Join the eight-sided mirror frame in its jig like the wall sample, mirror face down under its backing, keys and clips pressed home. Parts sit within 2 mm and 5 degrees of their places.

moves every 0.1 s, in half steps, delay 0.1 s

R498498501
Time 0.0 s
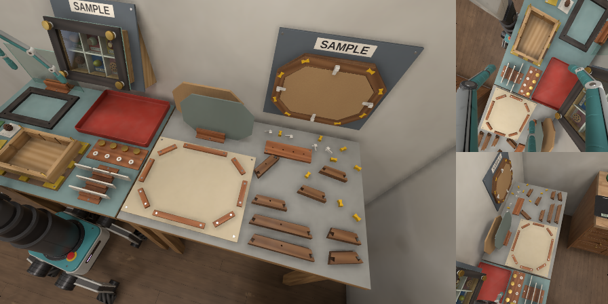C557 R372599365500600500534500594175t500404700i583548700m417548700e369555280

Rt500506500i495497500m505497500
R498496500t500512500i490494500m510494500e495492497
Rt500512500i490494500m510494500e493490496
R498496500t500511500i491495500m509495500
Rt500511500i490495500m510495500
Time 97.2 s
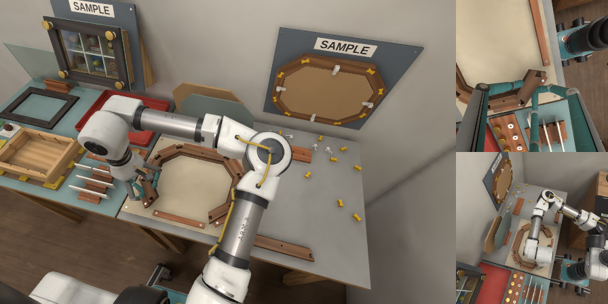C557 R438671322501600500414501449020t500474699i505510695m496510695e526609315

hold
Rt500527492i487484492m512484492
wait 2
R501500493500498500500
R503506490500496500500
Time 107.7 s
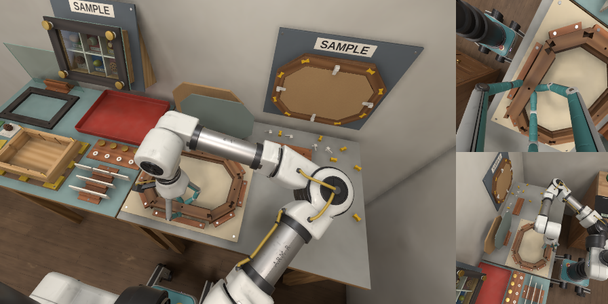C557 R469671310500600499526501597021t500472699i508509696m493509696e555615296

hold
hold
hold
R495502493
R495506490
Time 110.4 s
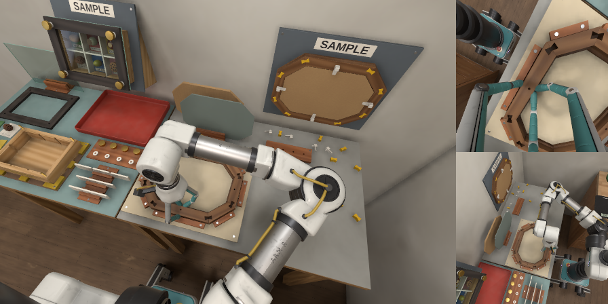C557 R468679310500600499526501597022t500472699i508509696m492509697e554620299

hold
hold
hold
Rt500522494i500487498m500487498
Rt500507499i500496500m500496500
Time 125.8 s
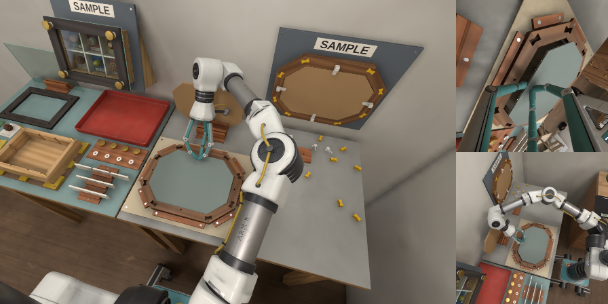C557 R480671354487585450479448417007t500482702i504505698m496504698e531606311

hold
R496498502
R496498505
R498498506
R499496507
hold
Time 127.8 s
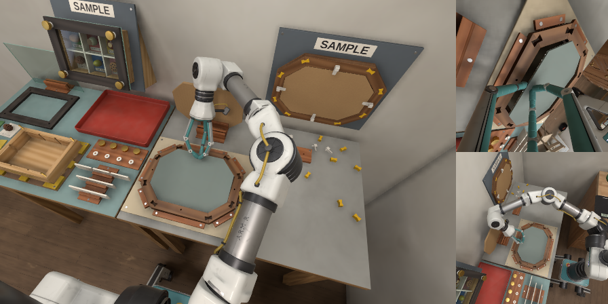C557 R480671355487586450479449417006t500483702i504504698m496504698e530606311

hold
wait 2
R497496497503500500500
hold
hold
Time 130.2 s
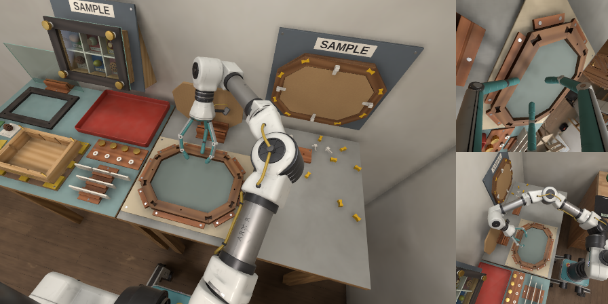C557 R479671355487586451479449416066t500461699i535519699m465520699e531606311

Ri499500500
R497500497
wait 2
R498486506504500498500t500502500i498499500m502499500
R499466517511500496500t500508500i493496500m507496500
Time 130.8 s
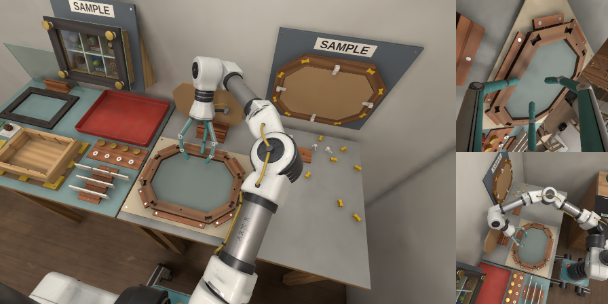C557 R479671355487586450480449417066t500461699i534519700m466520699e531606311

R497432540525500492500t500512500i490494500m510494500
R499400560539502488500t500502500i498499500m502499500
R501376582553502487500t500506498i492495498m508495498
R501364598561502484500t500503500i497498500m503498500
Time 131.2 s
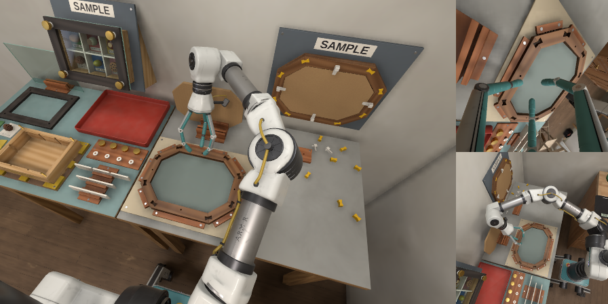C557 R480663361490591459478458412047t500470700i526515700m474515699e529600310

R503360605565500482500t500504499i495497499m504498499
R501360606565500482500t500506500i493496499m507496499
R502364602558500484500t500499500i500500501m500500501
R506374597549500489500t500503500i496498500m504498500
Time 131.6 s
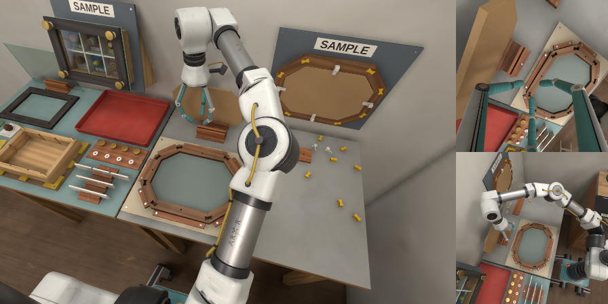C557 R481643379498600492475492404038t500474698i521512698m478513698e522587306

R510412596533500492500t500498501i504503501m497502501
R514452591521500494500
R516492574m497502501
R511514554
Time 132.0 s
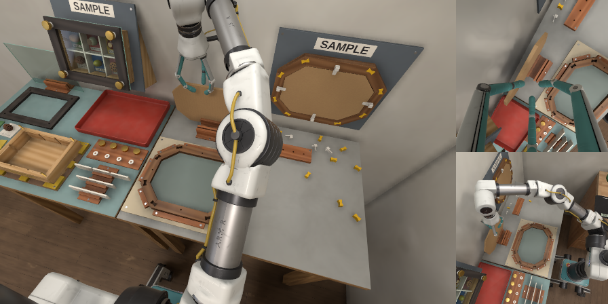C557 R483627396504599513475514404037t500474699i521513699m479512699e512582307

R507514529
hold
R499502502
hold
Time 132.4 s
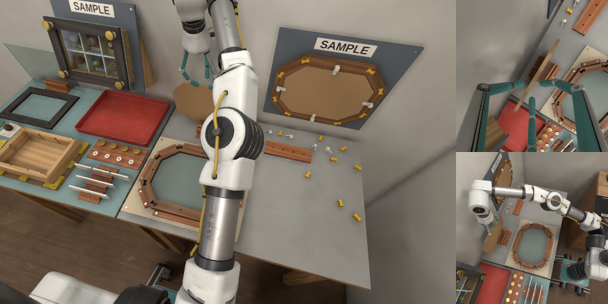C557 R485629404504599515475515404040t500474699i523513699m477513700e506586311

hold
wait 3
R498500496
hold
hold
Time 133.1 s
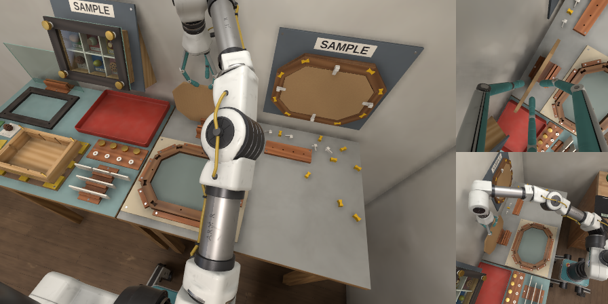C557 R485629404505599515475516404040t500474699i523513699m477513700e506586311

hold
hold
R498510496
R500522497502502501500
R501536496
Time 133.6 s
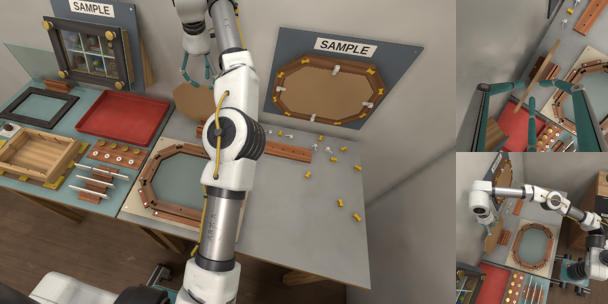C557 R485630404505599515475516404040t500474699i523513699m477513700e507586311

R500542497
R498538496500500500500
R497528497
R497516497e500504503
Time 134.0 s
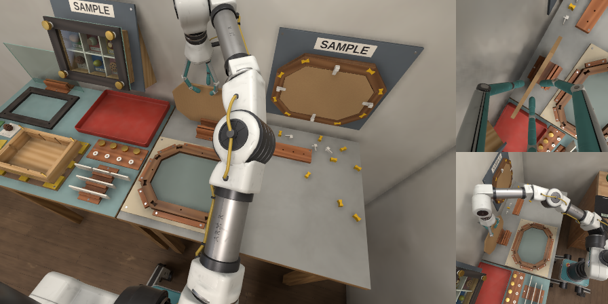C557 R486636404504599516474516405040t500474699i523513699m477513700e512587310

Re497500500
hold
hold
hold
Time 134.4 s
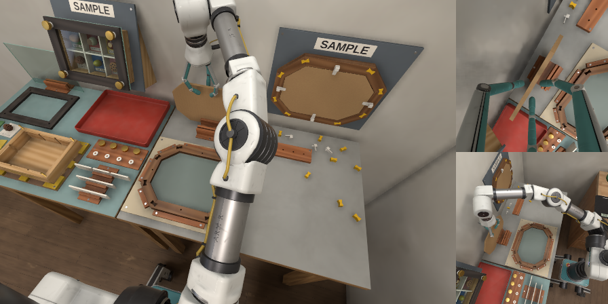C557 R486638404504599516475516405040t500474699i523513699m477513700e512587310

hold
Rt500503500i498499500m503498500
Rt500505500i496498500m505497500
Rt500505500
Rt500505500i496498500m505497500
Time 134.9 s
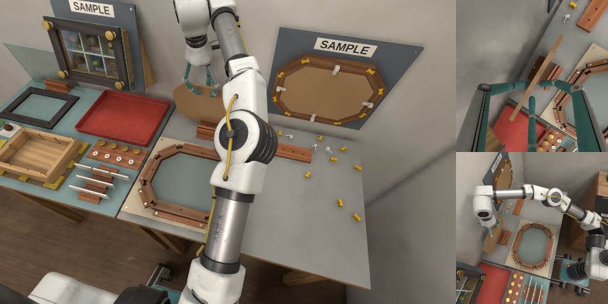C557 R486638404504599516475516405035t500477699i521513699m480512700e512587310

Rt500505500i496497500m505497500
Rt500505500
Rt500505500i496498500m505497500
Rt500505500i496498500m505497500
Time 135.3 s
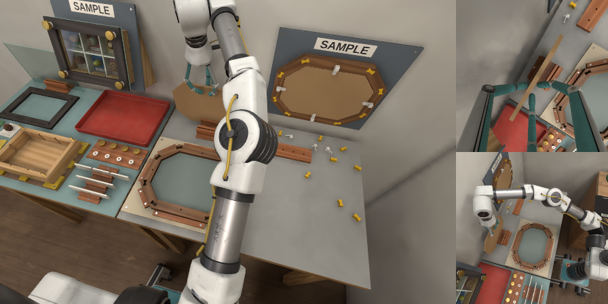C557 R486638404504599516475516405022t500483699i516509699m486508700e512587310

Rt500505500i496498500
Rt500501500i496498500m505497500
Rt500499500i496498501m505496500
Ri496497500m505496499
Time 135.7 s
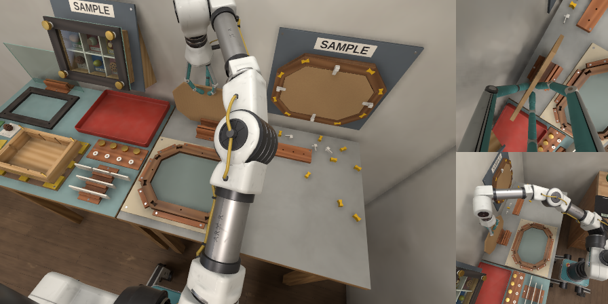C557 R486638404504599516475516405014t500487700i512508699m489507700e512587310

Ri496497500m506496499
Ri495497499m506496499
Ri495497500
Ri496497500
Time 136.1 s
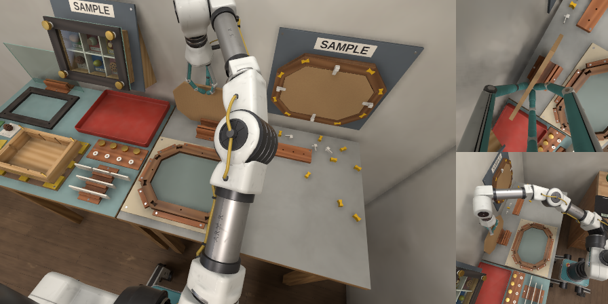C557 R486638404504599516475516405008t500484700i507505700m495504700e512587310

Ri499499500m502498499
Rt500510497i491494495m511493495
Rt500517494i482489491m520488490
Rt500522491i476486487m526484486
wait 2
R497496497
R497484497
R497468497
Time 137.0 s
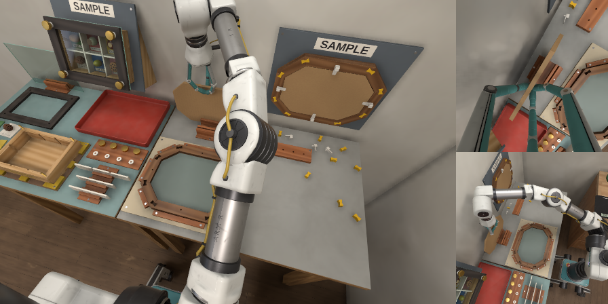C557 R486638404504599515475516405004t500486699i504504699m497504700e512587310

R497446497
R497432492
R494440479
R490458465
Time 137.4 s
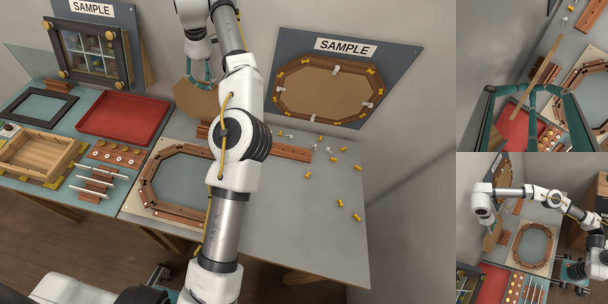C557 R486632404504599515474516405004t500486699i504504699m497504700e509586310

R489478446498500499500t500519493
R486490427497500500500
R481494405496500502500
R477496386493500502500
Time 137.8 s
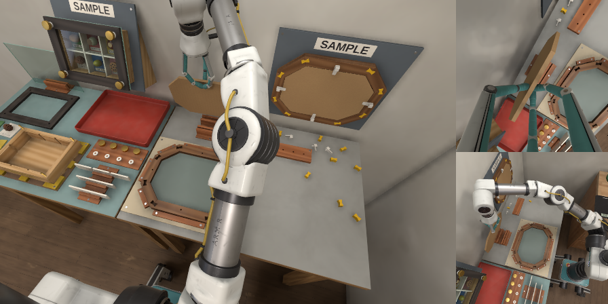C557 R484627397504599515475516405003t500487698i504504699m497504700e513581306

R474496373493500502500
R473498369493500502500
R472498366492500503500
R472498366490500502500
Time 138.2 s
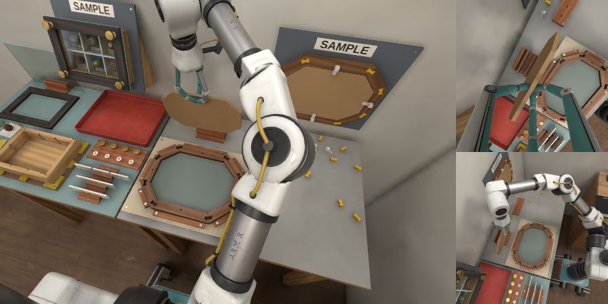C557 R481627378504599512474513404003t500487698i504504699m497504700e526575296

R474498364490500502500e552482445
R474498364492500501500e547482445
R471496365493500502500e544484445
R471496365493500502500e541486448
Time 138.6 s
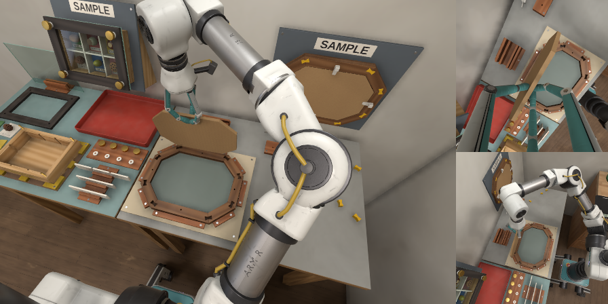C557 R477627357502600508474509404003t500487698i504504699m497504700e535571286

R472498366490500502500e539490452
R474498367490500502500e535490453
R476500377490500502500
R477498388
